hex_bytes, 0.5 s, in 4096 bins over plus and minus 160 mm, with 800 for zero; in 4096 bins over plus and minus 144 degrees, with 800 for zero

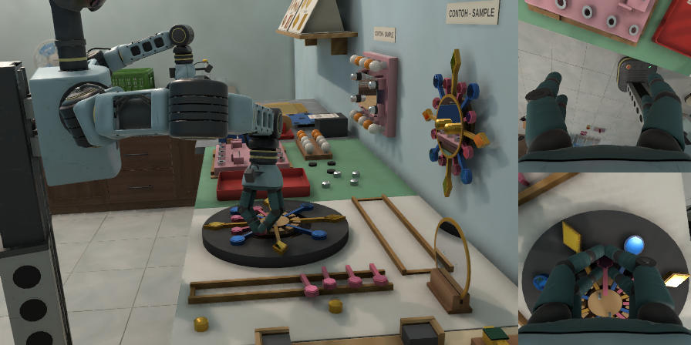R -15 428 1016, -8 97 -23, -95 0 33, 0, tips 19 -6 130, 19 6 130, -19 11 131, -19 -9 131. L -244 261 1649, 0 100 0, 34 0 -94, 112, tips 19 66 131, 19 -66 131, -19 -66 131, -19 66 131. Base. Camera 488, -1 29 96, 100 4 0

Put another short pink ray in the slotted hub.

7F27F78767FE801807FFF800800800800800800800800800800800800800800800800800800000800800800800800800800800800800800800800800800
